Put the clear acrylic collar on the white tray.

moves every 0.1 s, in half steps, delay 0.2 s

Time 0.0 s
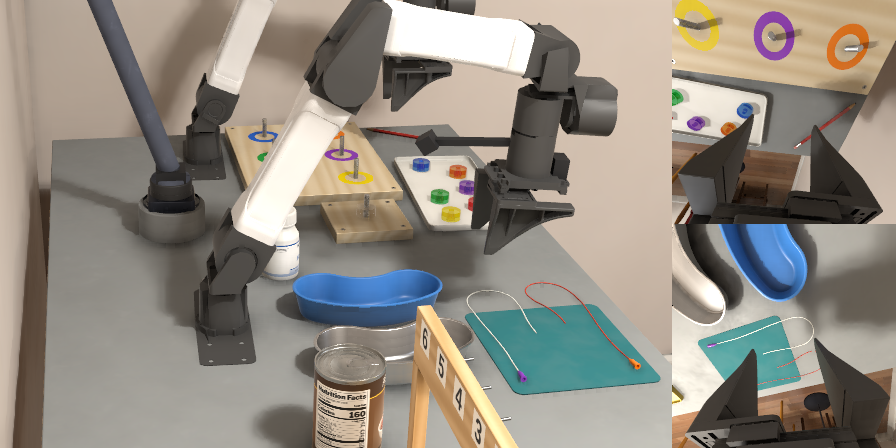C524 R553651582497600500484499599075 L529652727496600499484501599075

hold
L497498484501500498500
L492496461502500494497
L487496434503500492500
L485492414504500489500
L486494400503500486500
L485496391503500484496
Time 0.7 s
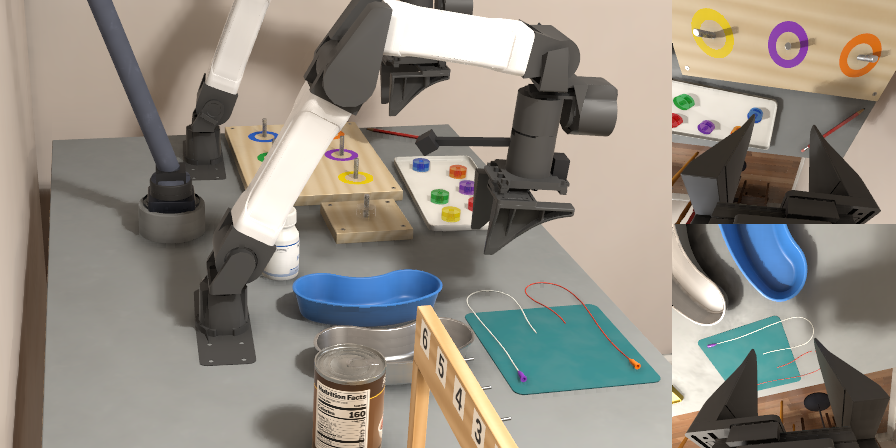C524 R553651582497600500484499599075 L527652719498600499484501599072

L483498386503498484500
L479498383503498484500
L479496383503498484500
L483494380503500484496
L484496380503500484500
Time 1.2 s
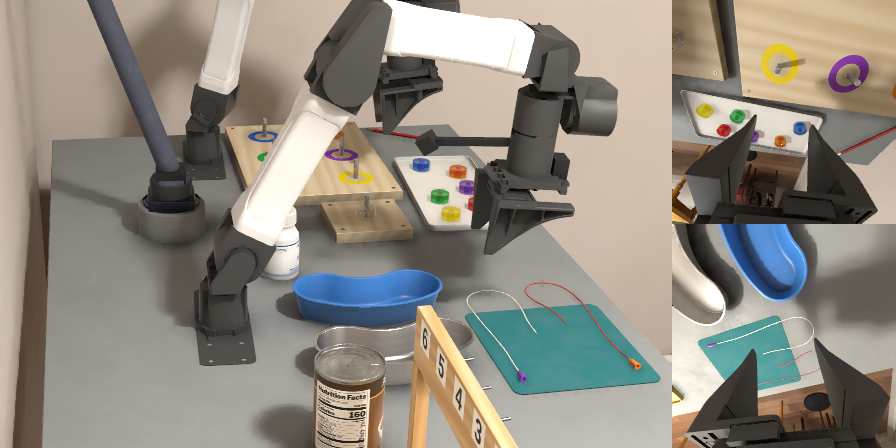C524 R553651582497600500484499599075 L524652693510600501484501599068

L485498378503500484500
L490502376503498484500
L490508376502498488497
L490520389501500492500
L491532404
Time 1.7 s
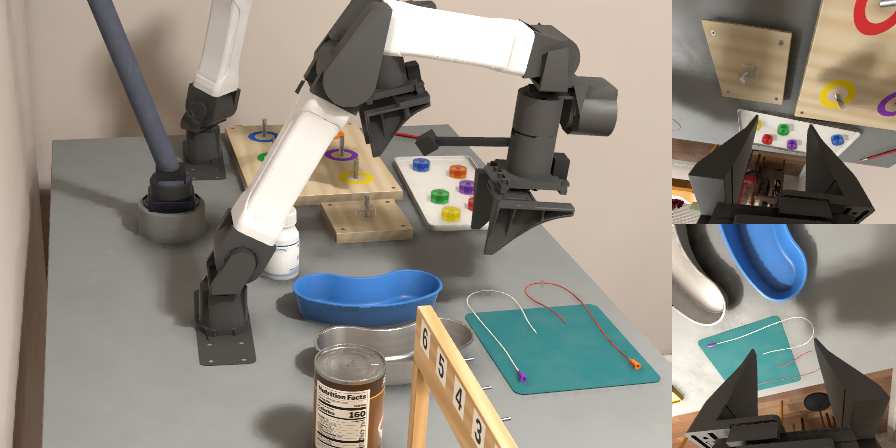C524 R553651582497600500484499599075 L520652666521598503484500599061

L491542433501500498500
L494548462502498501500
L495542483504500501500
L497536497504500501500
L496530501
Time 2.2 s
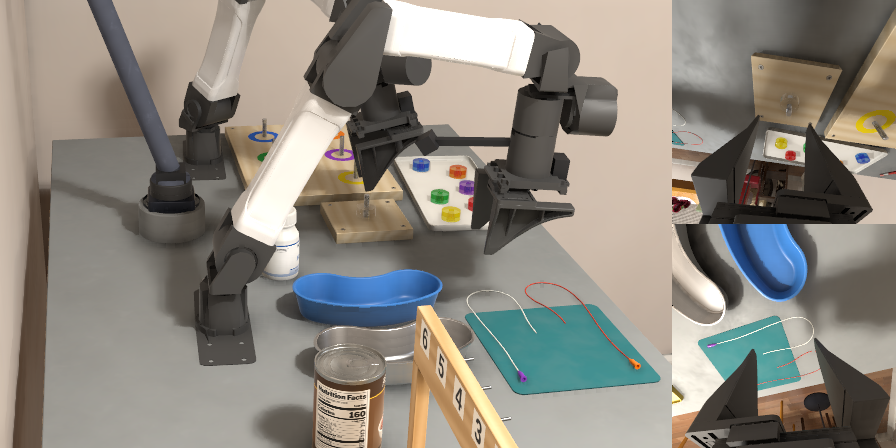C524 R553651582497600500484499599075 L518659650522597503484500599061

hold
hold
hold
L499530508506500502500
L503548516509500505500
L500556517511500506500
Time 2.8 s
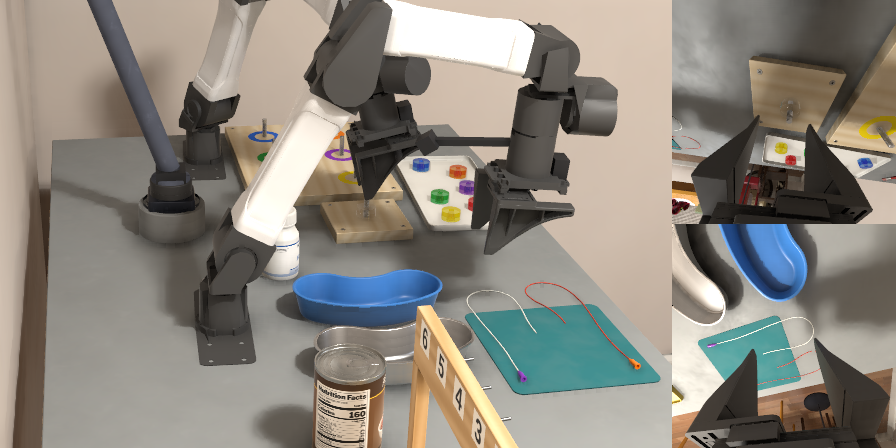C524 R553651582497600500484499599075 L518662650522597504484500599061

L502554513
L502542511506500502500
L503532510
hold
hold
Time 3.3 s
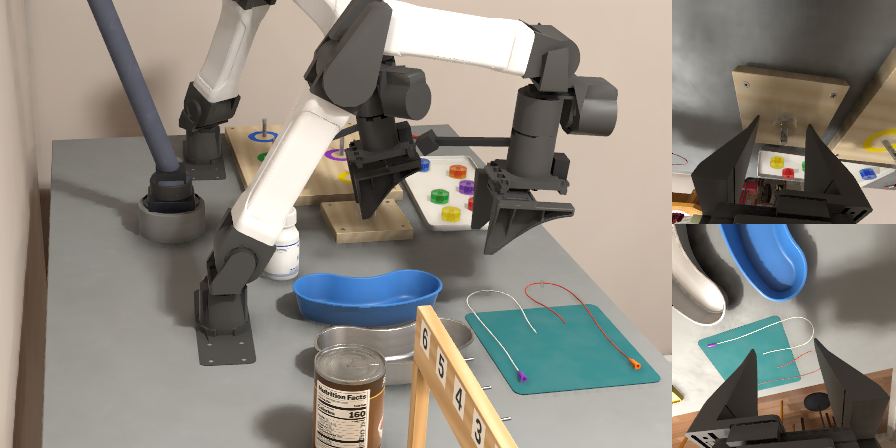C524 R553651582497600500484499599075 L517671651519598508485495599061

hold
L503514510504500501461
hold
hold
hold
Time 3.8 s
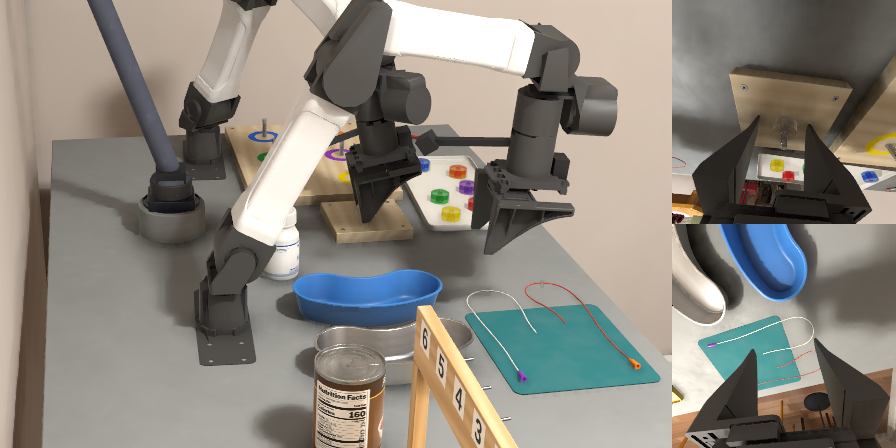C524 R553651582497600500484499599075 L518672651520598507485496599050

hold
hold
L502512505502500501490
hold
hold
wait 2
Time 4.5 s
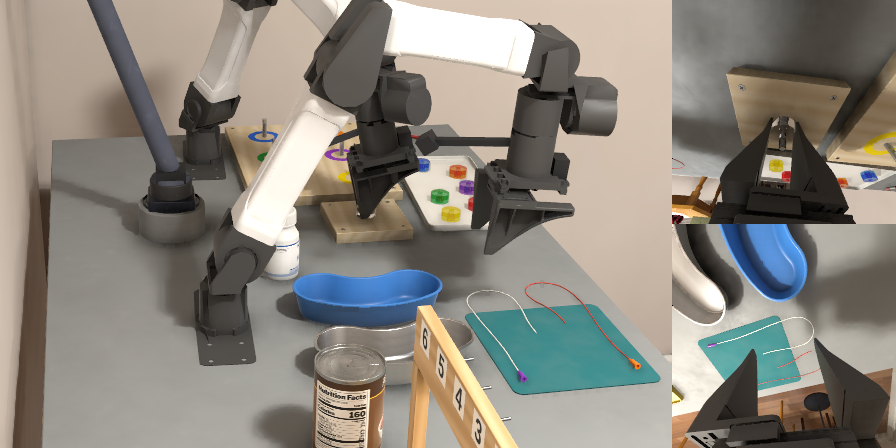C524 R553651582497600500484499599075 L518672652519598508485495599029

L505498504499500497500
L506482502496500494500
L510464501494498492500
L513448498494498492500
L513438498
L513436500496500494500
L511438498
L513442500
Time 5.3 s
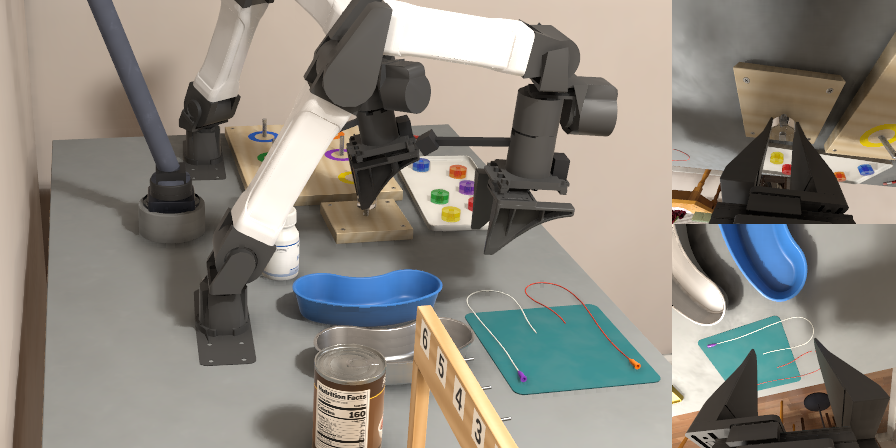C524 R553651582497600500484499599075 L518667652520598507485496599029

L521448514
L527458533497500497500
L536476555
L545492573498500499500
L555502587497498501500
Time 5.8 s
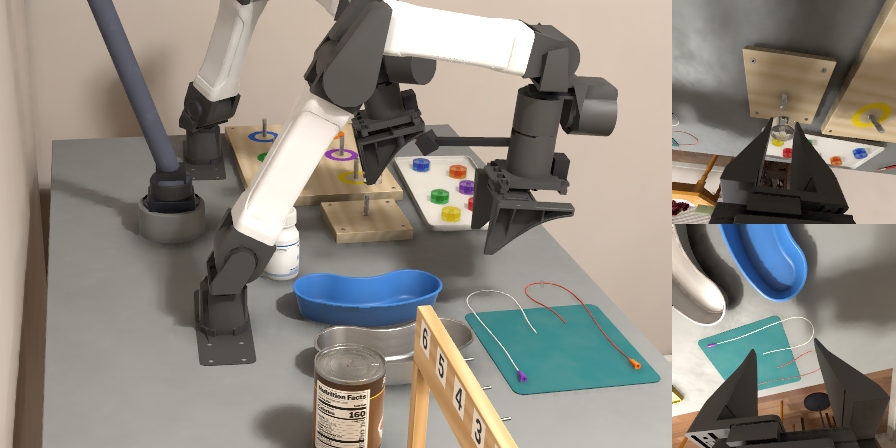C524 R553651582497600501484499599075 L520658654521598506485498599029

L560506591
L564502590
L565504588
L567512587500500500500
L570524586
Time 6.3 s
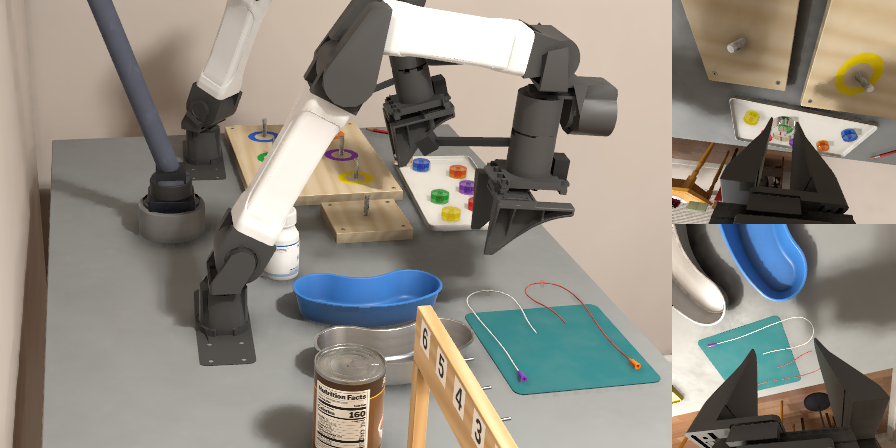C524 R553651582497600500484499599075 L533658673521598505483498599029

L556544577499500502500
L538556562501500504500
L520554539
L507548522
L499540510
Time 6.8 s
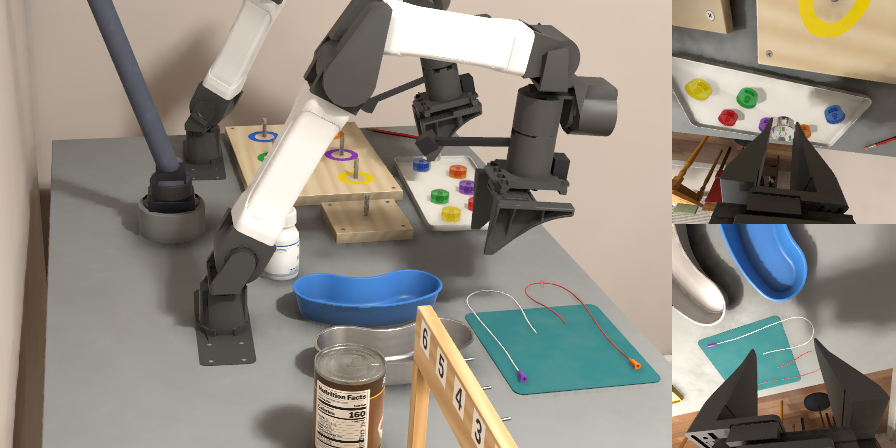C524 R553651582497600500484499599075 L545664691520598506483497599029

L499532504
hold
L497516503
hold
hold
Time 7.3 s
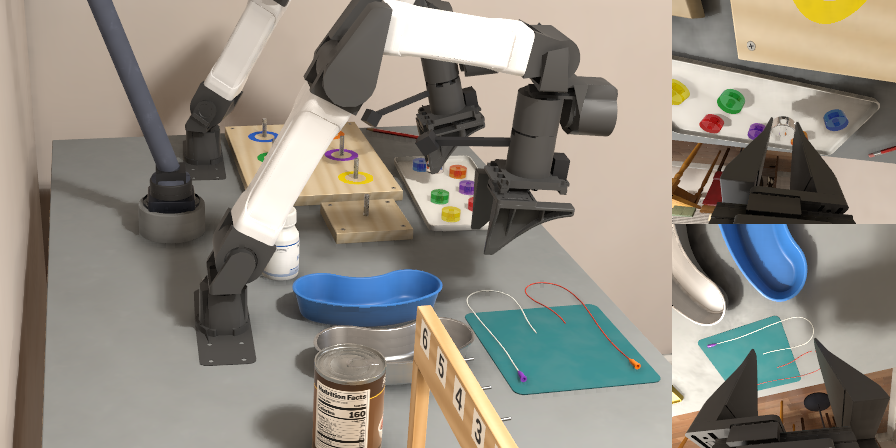C524 R553651582497600501484499599075 L546669693520598507483497598029

L497524503498502506500
L496534505
L498538506497500508500
L499534504
L499528502
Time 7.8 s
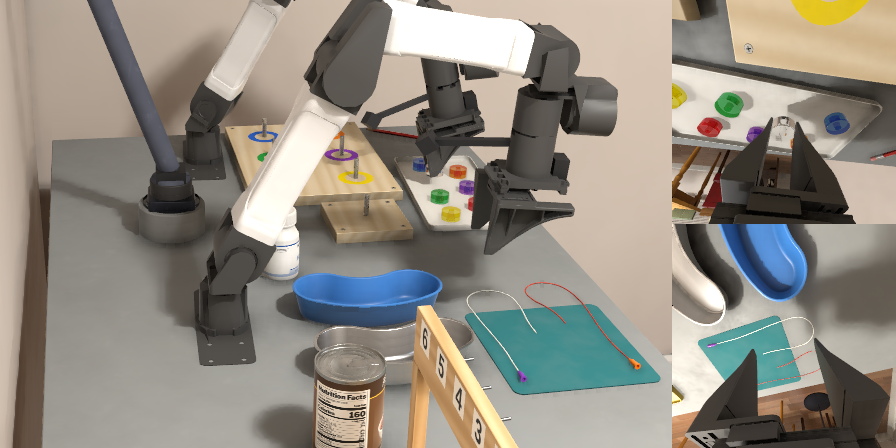C524 R553651582497600500484499599075 L546672693519598506484497599029

L500522500
L499518502
hold
hold
hold
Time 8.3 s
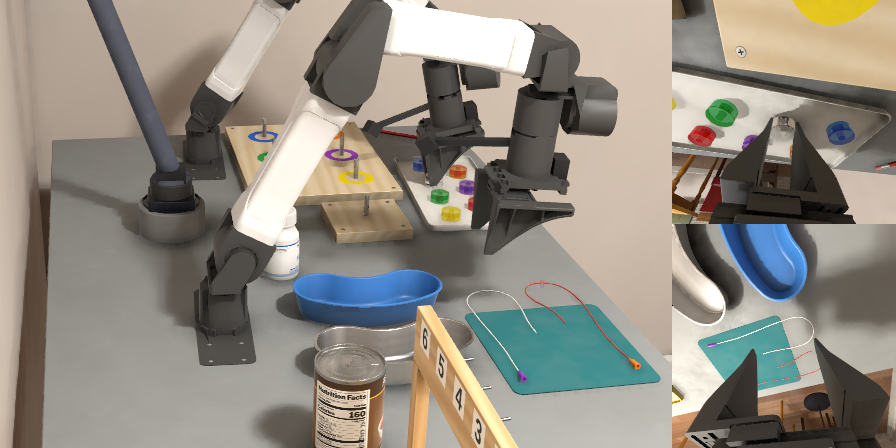C524 R553651582497600500484499599075 L546675694518598506483497599029

L496504501
L494496500499500504518
L495494502
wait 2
L507490498
L511468498498500495500
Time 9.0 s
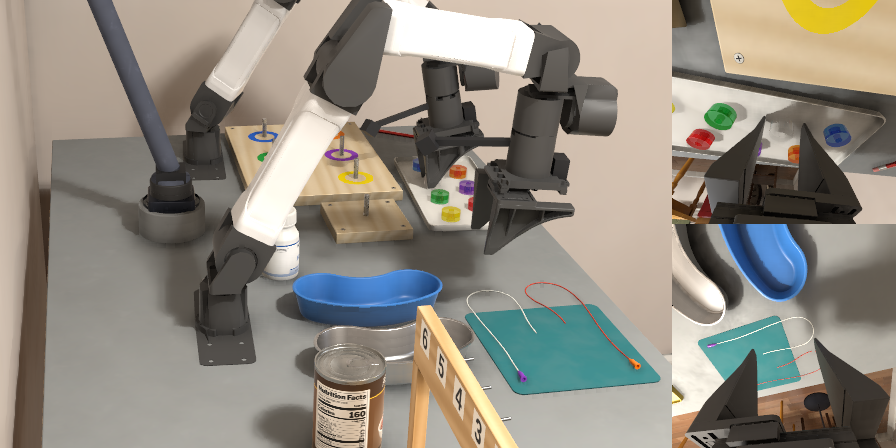C524 R553651582497600500484499599075 L545675694516599506483497599047

L518442498496500492500
L510420501
L501406504498500495517
L480398508
L465400509498500495519
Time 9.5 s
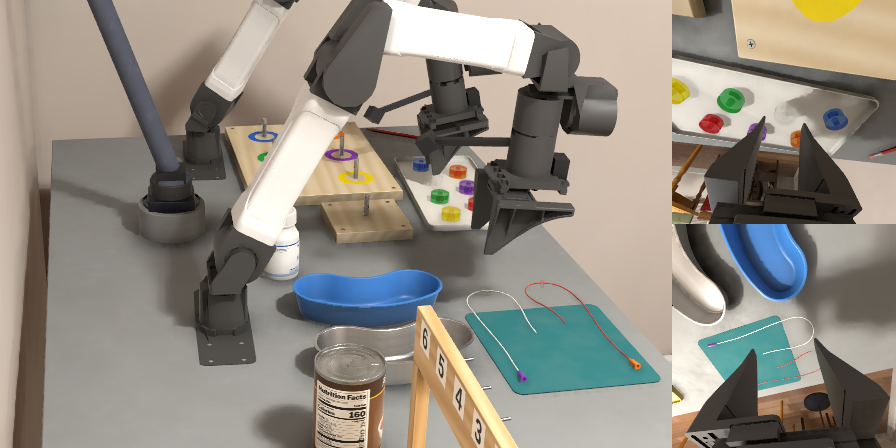C524 R553651582497600500484499599075 L546667694517598506483497599047

L453420513499500497500
L453444513500500500500
L463470508499500502500
hold
hold
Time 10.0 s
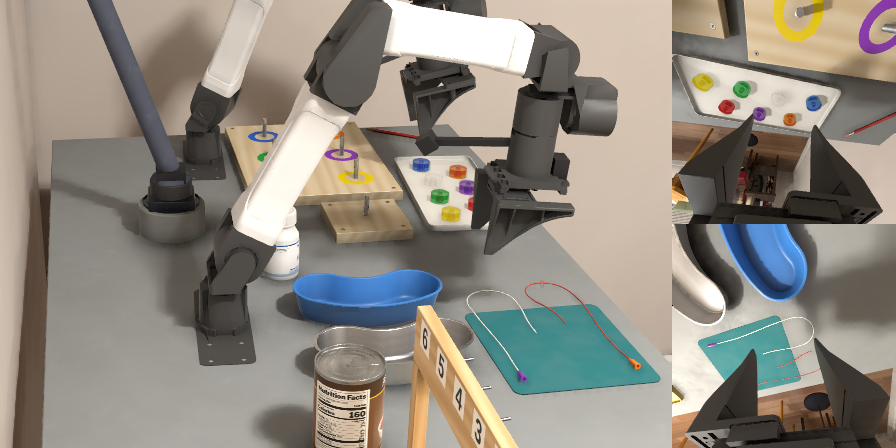C524 R553651582497600500484499599075 L539651695518598506483498599075

hold
hold
hold
hold
hold
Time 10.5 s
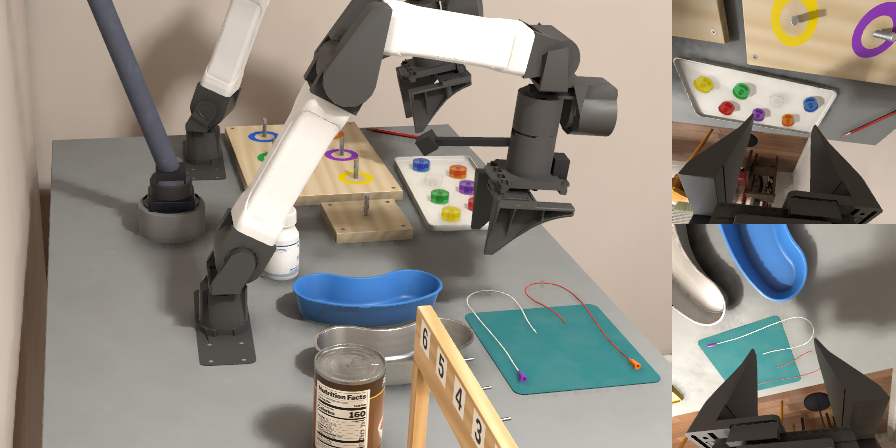C524 R553651582497600500484499599075 L538650696518598506483497599075

hold
hold
hold
hold
hold
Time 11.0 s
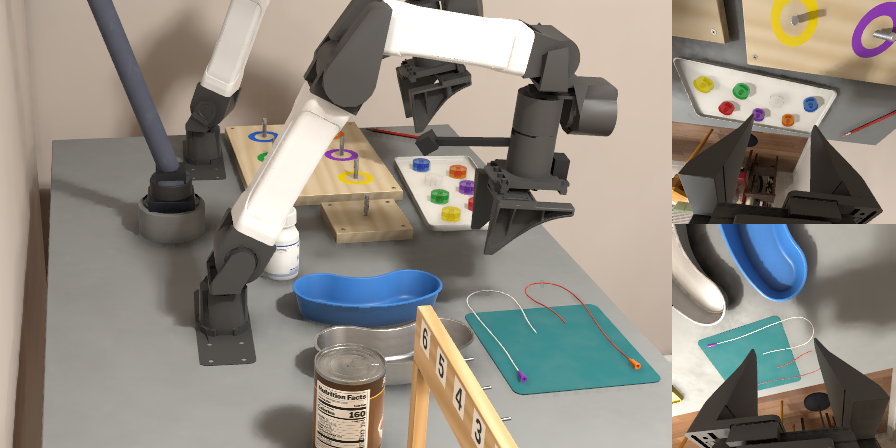C524 R553651582497600500484499599075 L538650696518598506483497599075

done
